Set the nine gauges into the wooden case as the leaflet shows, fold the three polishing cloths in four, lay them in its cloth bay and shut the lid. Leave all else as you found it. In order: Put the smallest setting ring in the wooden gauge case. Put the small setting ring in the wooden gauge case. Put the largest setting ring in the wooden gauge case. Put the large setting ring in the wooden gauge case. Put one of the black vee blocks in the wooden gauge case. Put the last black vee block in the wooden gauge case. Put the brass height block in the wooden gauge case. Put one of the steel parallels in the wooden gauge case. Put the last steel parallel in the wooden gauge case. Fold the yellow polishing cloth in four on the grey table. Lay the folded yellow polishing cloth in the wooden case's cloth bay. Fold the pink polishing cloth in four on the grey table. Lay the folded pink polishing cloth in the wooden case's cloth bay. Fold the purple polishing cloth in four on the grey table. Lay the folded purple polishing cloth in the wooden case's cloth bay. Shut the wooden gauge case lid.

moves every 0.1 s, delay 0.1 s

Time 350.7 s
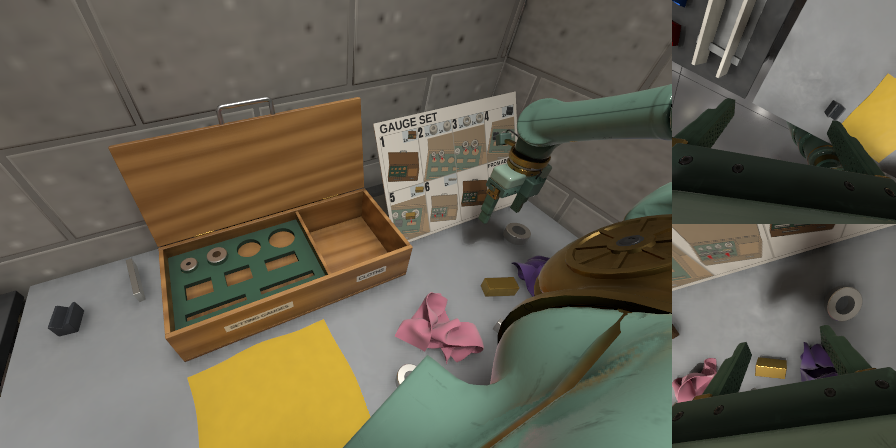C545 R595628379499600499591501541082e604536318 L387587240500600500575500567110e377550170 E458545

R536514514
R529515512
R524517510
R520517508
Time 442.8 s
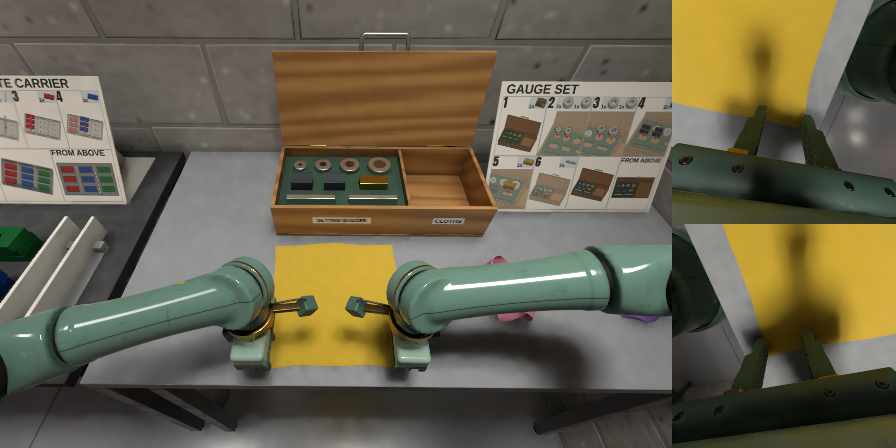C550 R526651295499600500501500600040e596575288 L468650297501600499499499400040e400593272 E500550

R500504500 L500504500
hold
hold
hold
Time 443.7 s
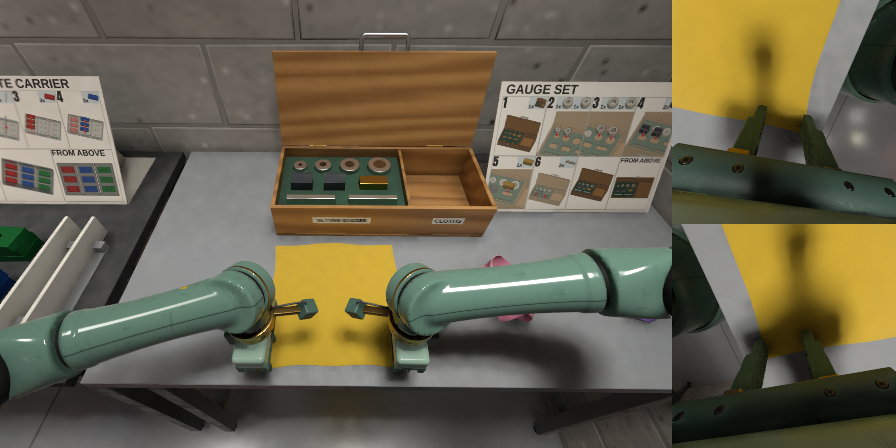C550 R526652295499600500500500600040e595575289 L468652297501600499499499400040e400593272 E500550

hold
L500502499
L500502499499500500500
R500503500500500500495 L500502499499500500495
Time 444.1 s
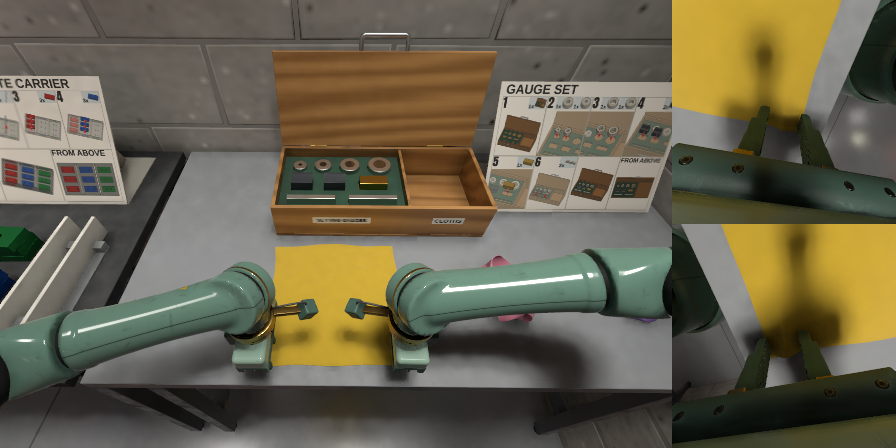C550 R526652295499600500500500600035e595575289 L468652297501600500499500400034e400593272 E500550

hold
hold
hold
R500503500500500500494 L500502499499500500495
hold
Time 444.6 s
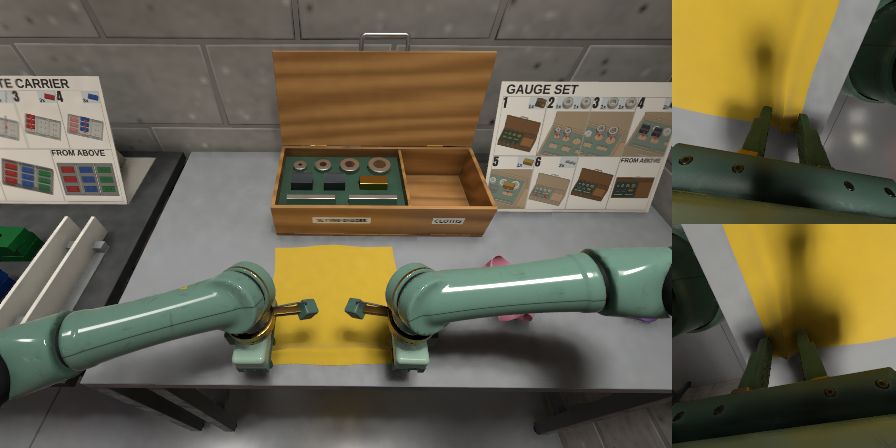C550 R526652295499600500500500600024e595575289 L468652297501600499499500400024e400593272 E500550

hold
hold
R501503499500500500496 L500502499499500500495
hold
hold
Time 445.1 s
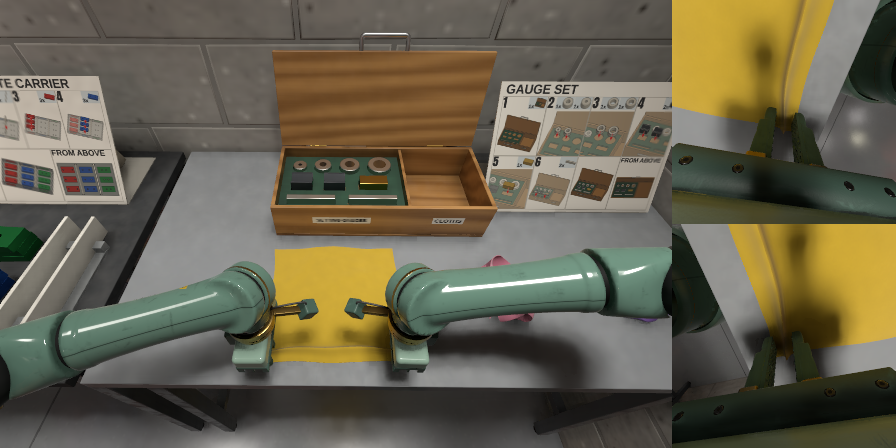C550 R526652295499600500500500600020e595575288 L468652297501600499499499400020e400593272 E500550

hold
R500503500500500500494 L500502499500500500494
hold
hold
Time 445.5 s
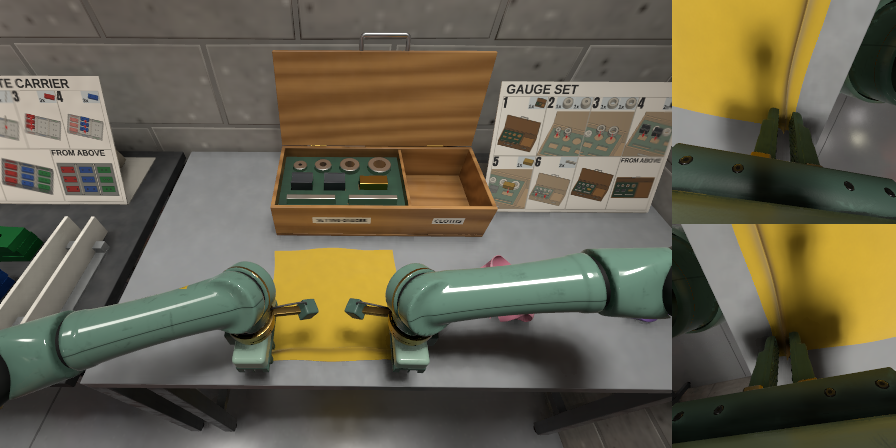C550 R526652295499600500500500600014e595575289 L468652297501600500499500400014e400593272 E500550

hold
R501503499500500500496 L500502500499500500496
hold
R501503499500500500497
hold
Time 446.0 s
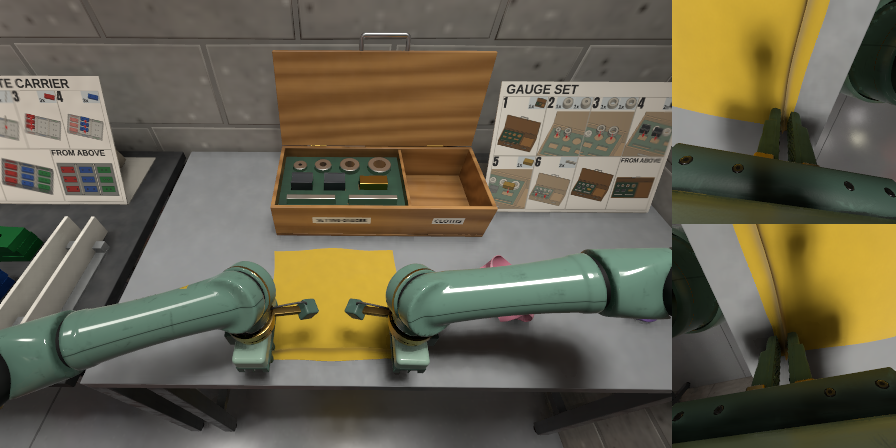C550 R526652295499600501500499600006e596575288 L469652297501600499499499400010e400593272 E500550

R500503500500500500497 L500502499500500500497
hold
R501503500499500500505
hold
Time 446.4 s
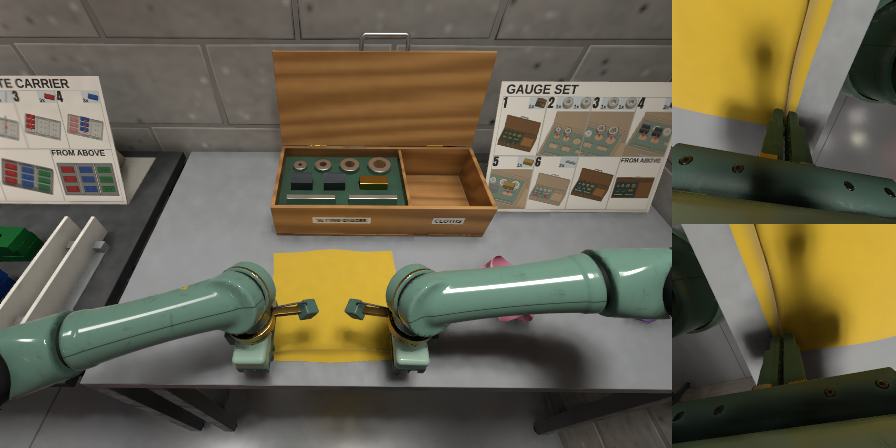C550 R526652295499600501500499600005e595575288 L469652297501600499499499400004e400593272 E500550

hold
R500500500 L500500500500500500500
hold
hold
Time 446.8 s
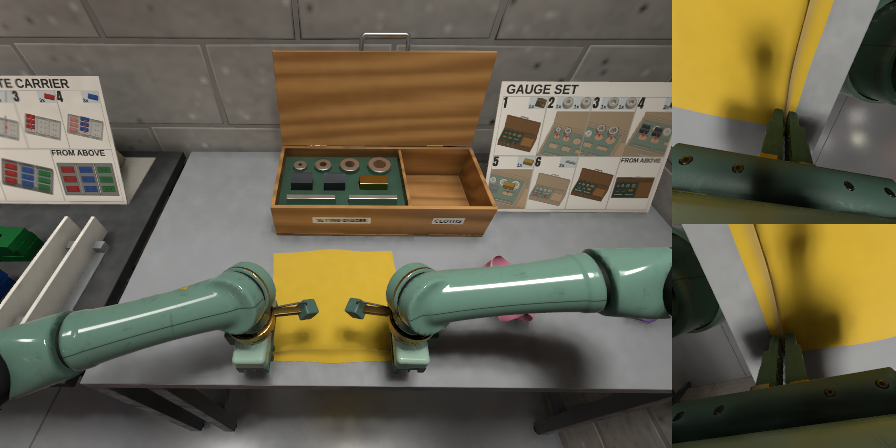C550 R526652295499600500500500600005e595575288 L469652297501600500499500400004e400593272 E500550

hold
hold
R500500500500500500495 L500500500500500500495
hold
hold
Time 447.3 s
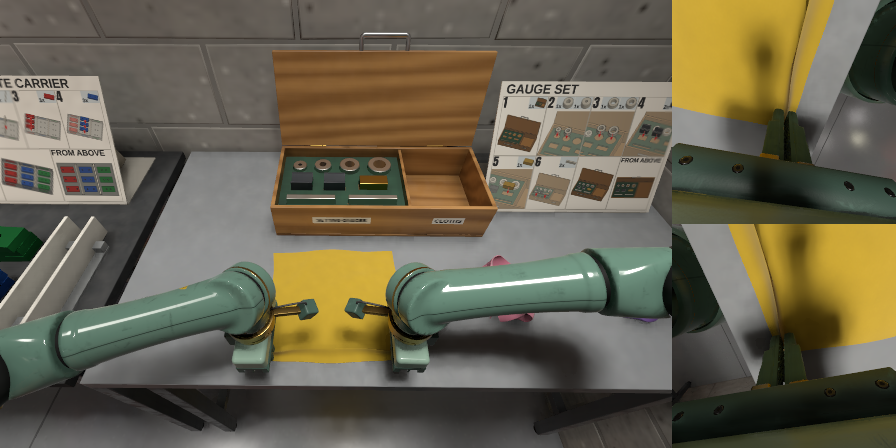C550 R526652295499600500500500600002e595575288 L468652297501600499499499400002e400593272 E500550

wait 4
L501501500
hold
hold
R500493500 L500493500
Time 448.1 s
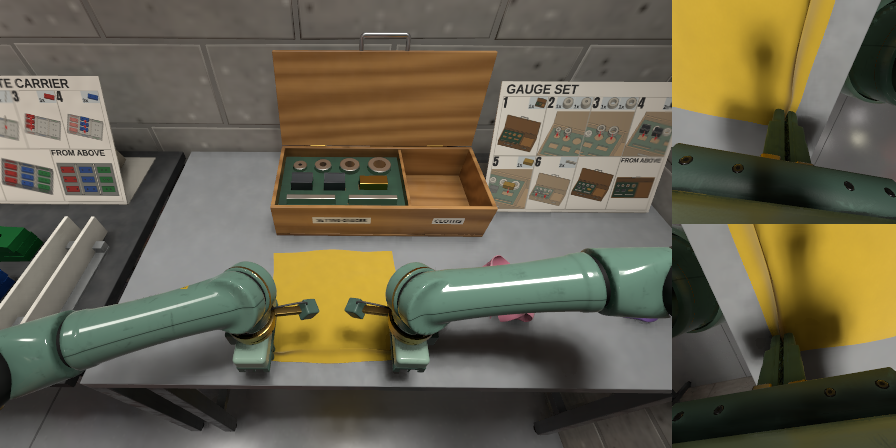C550 R526652295499600500500500600002e595575288 L469652297501600500499500400002e400593272 E500550

R500486500 L500486500
R500481499 L500482499
R500481498 L500481498
R500481498 L499481498
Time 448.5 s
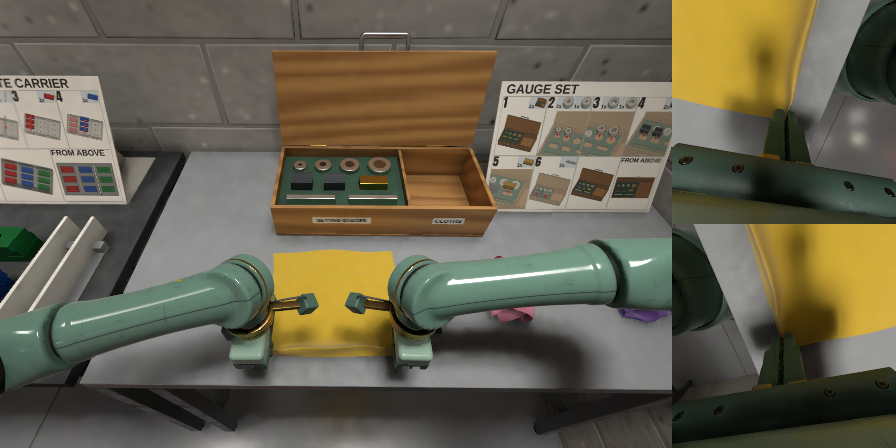C550 R526645295499600500500500600002e597571290 L469645297501600500499500400002e399591274 E500550

R499480497 L499480497
R499479496 L500479496
R500479495 L500479495
R500479495 L500480495
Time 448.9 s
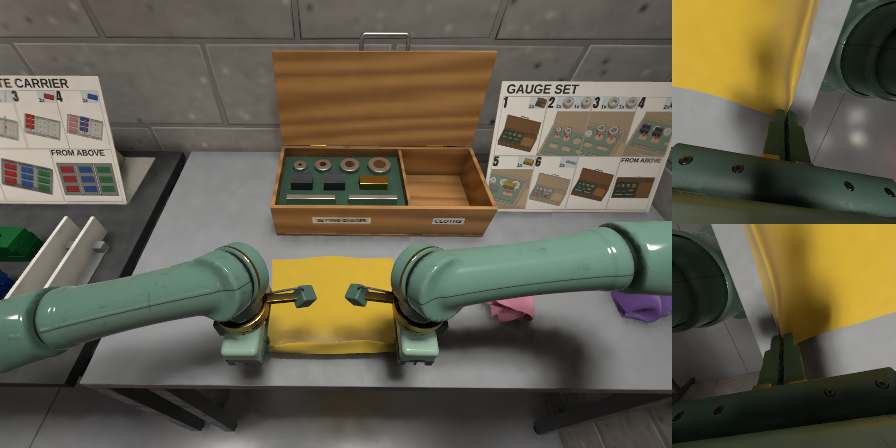C550 R526637293499600500500500600002e598566291 L469637296501600500499500400002e398586277 E500550

R499479495 L500480495
R499479495 L500479496
R500481496 L500481496
R500487497 L500488497
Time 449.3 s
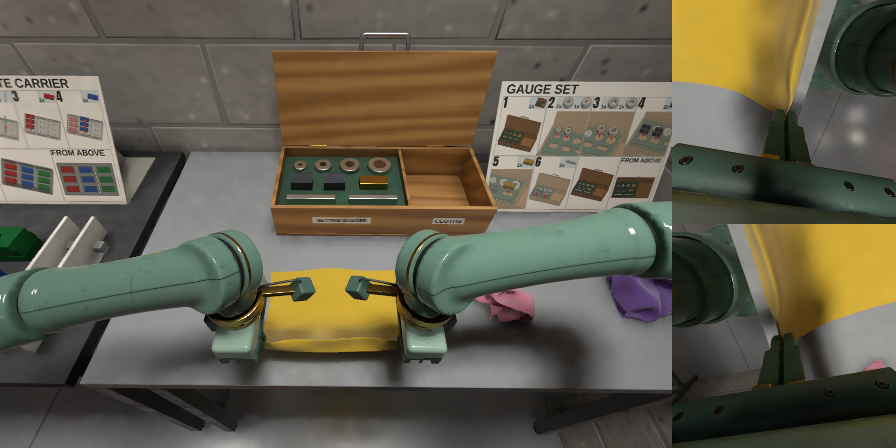C550 R526628292499600500500500600002e598560293 L469628294501600500499500400002e397581281 E500550

hold
L500499500
hold
hold
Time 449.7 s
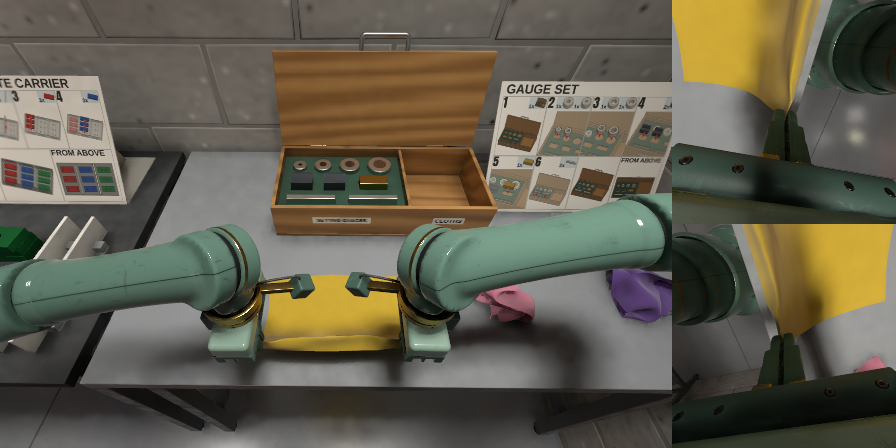C550 R526627291499600500500500600002e598560294 L469627294501600500499500400002e397580282 E500550

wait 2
R499501508 L500502511e503503500
R499502517 L500503523e505504501
R499502521500500501500 L501504528
R499502521 L501505527
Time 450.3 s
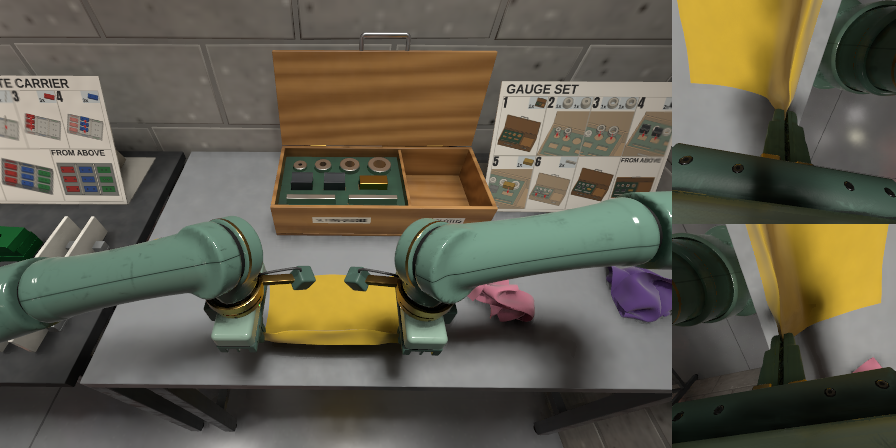C550 R525627296499600500500500600002e597560294 L469628300501600499499499400002e399581282 E500550

R499503520 L501506523
R499504519 L500506520
R499505518 L500507518
R499506518 L500508517
